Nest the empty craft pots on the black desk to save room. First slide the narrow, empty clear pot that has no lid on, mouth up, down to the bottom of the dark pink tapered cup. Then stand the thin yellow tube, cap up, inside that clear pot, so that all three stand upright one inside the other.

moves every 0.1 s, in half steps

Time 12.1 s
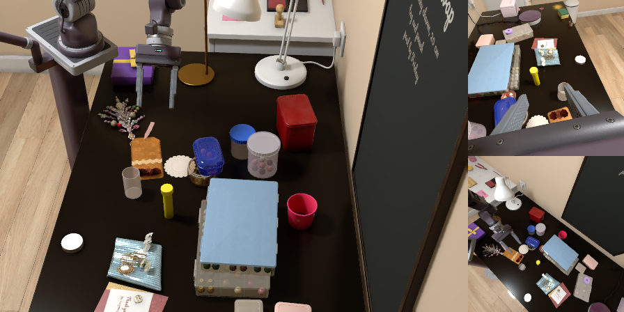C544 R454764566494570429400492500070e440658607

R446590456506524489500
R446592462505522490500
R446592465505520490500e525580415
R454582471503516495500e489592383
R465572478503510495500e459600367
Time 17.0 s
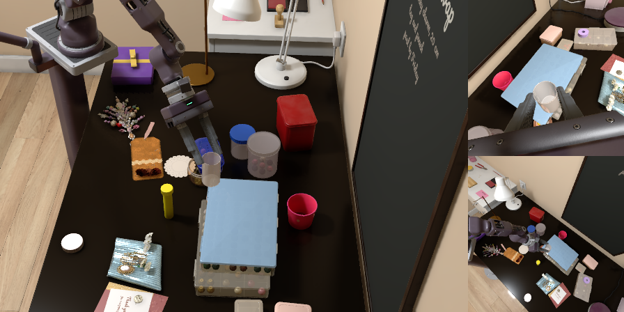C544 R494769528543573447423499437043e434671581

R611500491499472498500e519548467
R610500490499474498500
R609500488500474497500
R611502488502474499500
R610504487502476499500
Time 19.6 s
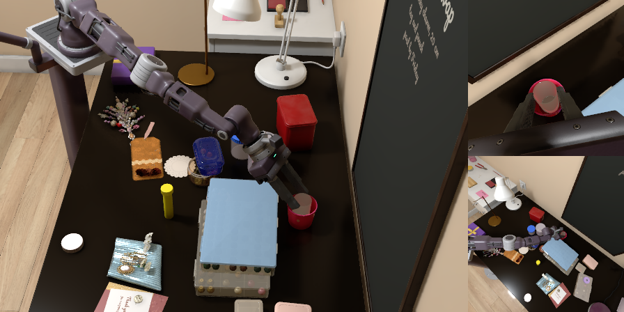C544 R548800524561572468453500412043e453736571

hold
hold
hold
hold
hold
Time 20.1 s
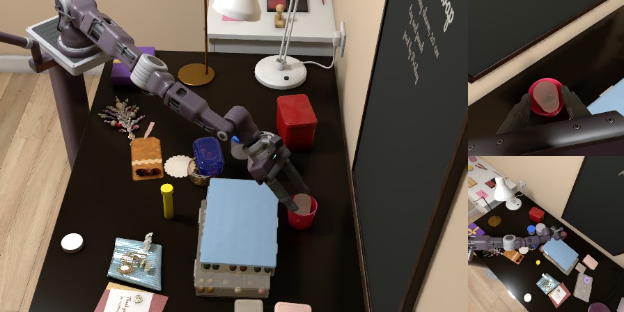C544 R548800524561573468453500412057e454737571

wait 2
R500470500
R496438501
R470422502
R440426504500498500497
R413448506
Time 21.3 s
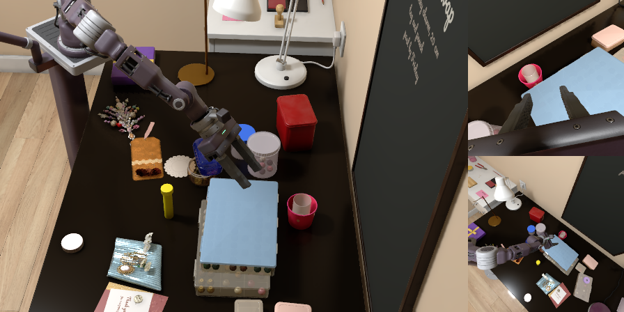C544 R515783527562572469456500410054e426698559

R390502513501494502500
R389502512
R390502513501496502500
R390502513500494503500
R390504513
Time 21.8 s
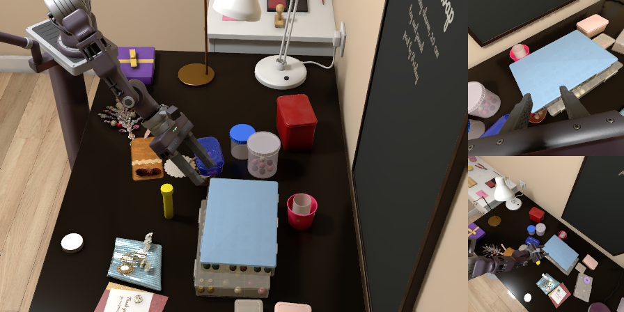C544 R486783529563572472459499409054e412684562

R387504513501496502500
R389504512
R394506509500496500500
R413512506
R437518504
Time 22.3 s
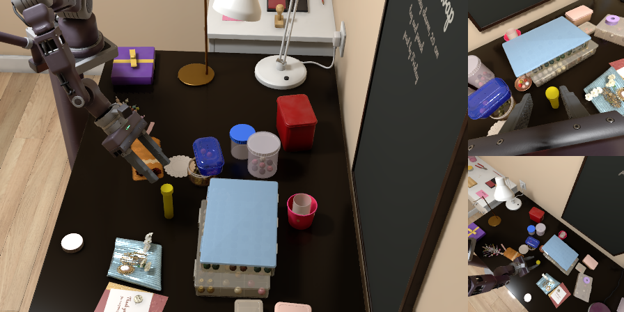C544 R460784532564572473462499408054e394681563

R464514502
hold
R499502498
hold
hold
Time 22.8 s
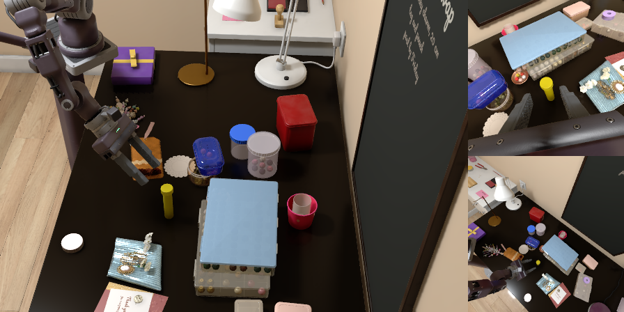C544 R455785532564572473462499407054e391682563

R515518493
R528536484501500502500
R538548480
R538548480
R529538485
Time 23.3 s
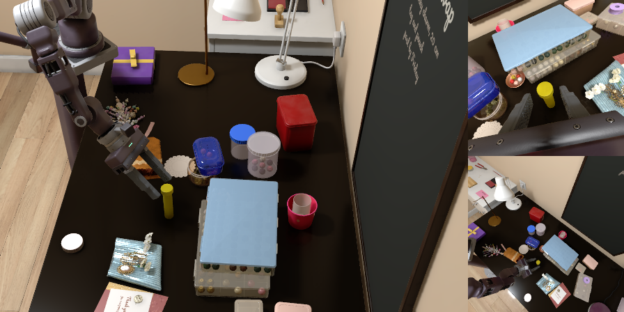C544 R463795528563573474462500407054e396690558

R521526490
R512512495
hold
hold
R499500498500502500471
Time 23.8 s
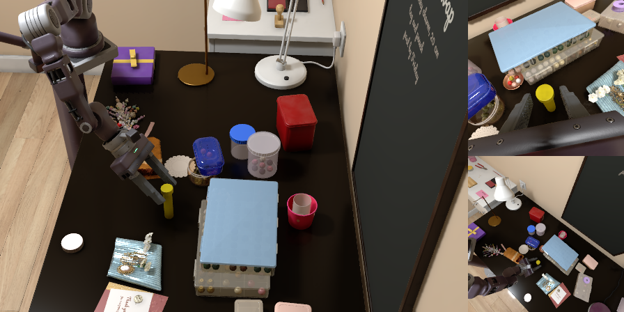C544 R465798527563573474462500407054e399694556

hold
R500500500
hold
hold
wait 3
R500474500
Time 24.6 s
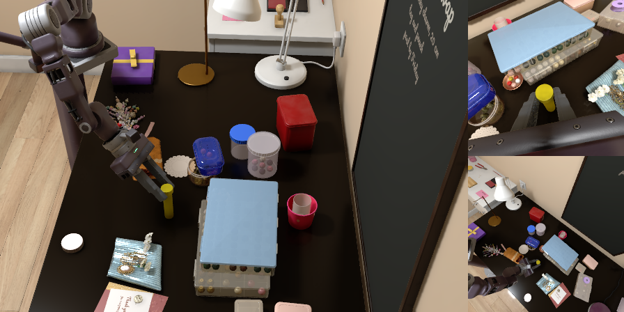C544 R465797527563573473461500408030e399694556

R500444500
R500418500
R504404499
R517398498502502499500
R536400498
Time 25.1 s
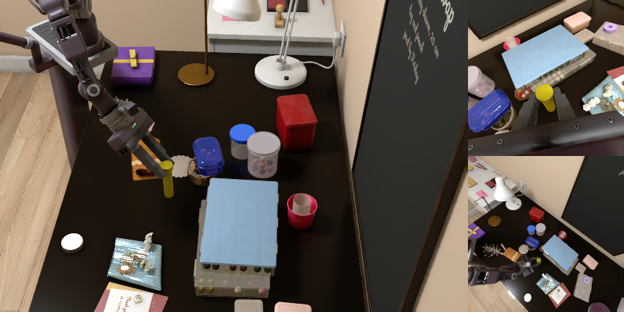C544 R467775527563573473461501408030e403675567

R564422498500502500500
R588446495500504500500
R604472495
R610488495499504498500
R610498495499504498500
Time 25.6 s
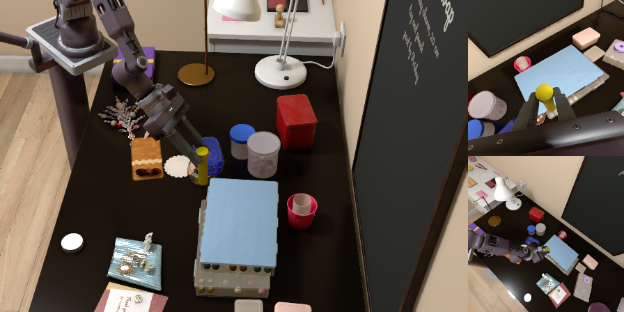C544 R490765526562573472459501409030e424669577

R611500494499506498500
R608500494499506498500
R611500494499506498500
R611500494
R611500494499504498500
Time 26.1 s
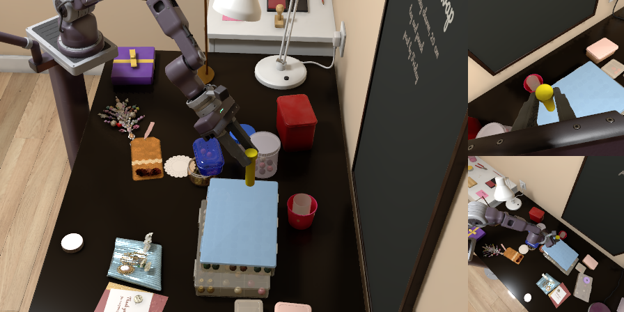C544 R518765525561573470456501410030e449679586

R611500494499504498500
R611504494499504498500
R608512494499504498500
R598522494
R572536498
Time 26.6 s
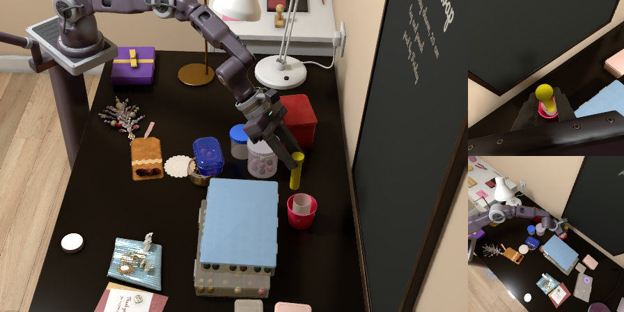C544 R545767524560573468453500412030e467701592

R546544498
R520534496
hold
hold
R499502498
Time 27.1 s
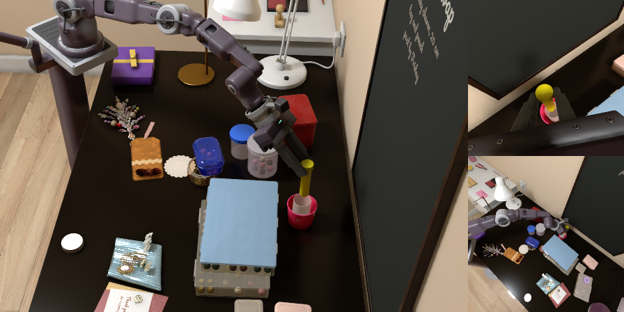C544 R549772524561572468453500412030e470712591

hold
hold
hold
R497522500500502500500
R497546500
R498566501
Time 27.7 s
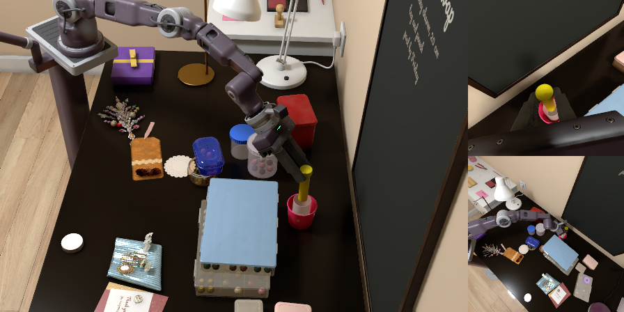C544 R549778523561572467452500412030e470714591

R500568500498500501500
R499568498
R499564498
R500550500
R500536500
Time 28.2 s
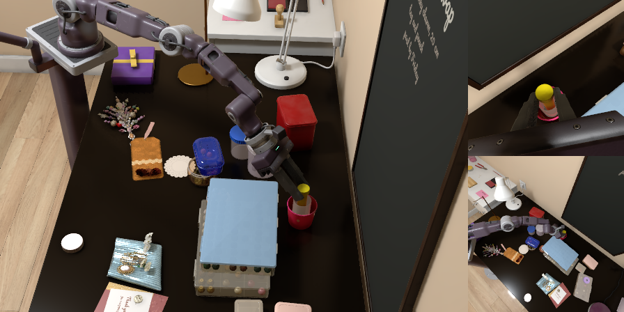C544 R549794523560573467452500412030e470726590

R500520500
R500510500
R500502500
hold
hold
R500502500500500500525
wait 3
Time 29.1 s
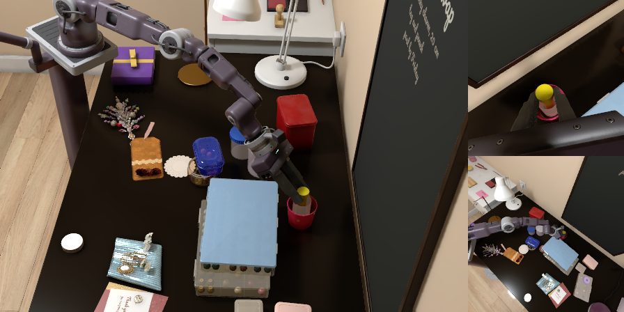C544 R549796523560572467452500412035e470728589

hold
hold
R496484501
R490460506
R482432510500500500526
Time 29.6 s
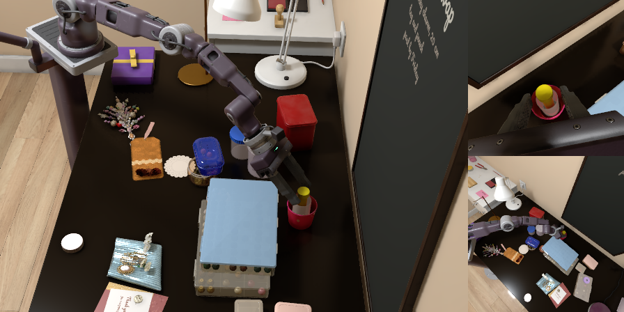C544 R548792524561572467452500412055e470723590

R478414514
R476412515
R478422514
R484442509
R493472504
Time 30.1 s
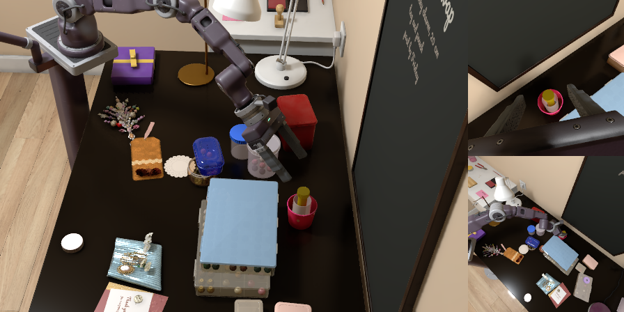C544 R543773527561572467452499412081e468700594

hold
hold
hold
hold
hold
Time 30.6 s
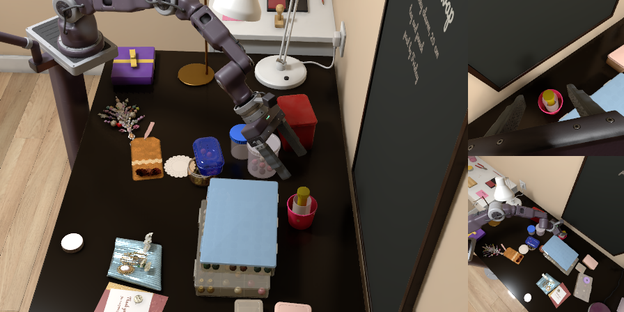C544 R542772527560573467452500412081e468700594

hold
hold
hold
hold
hold
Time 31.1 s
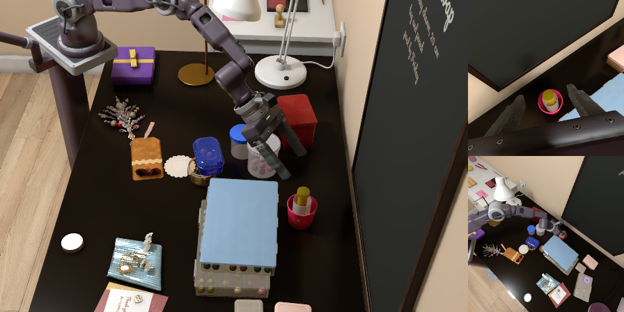C544 R542772527560573467452500412081e468700594

done
